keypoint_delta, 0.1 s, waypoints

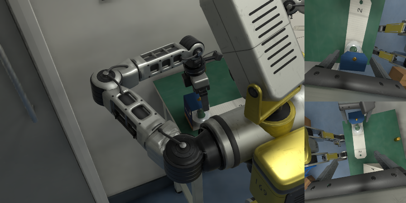R 239 811 929, -40 90 -16, -38 0 92, 110. L 56 914 891, 10 99 -4, 24 -7 -97, 92. Base. Camera 1024, -8 71 70, 99 12 0

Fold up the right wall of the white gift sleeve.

R477634502425459499453457480 L398435454536498514529490522 B500500500
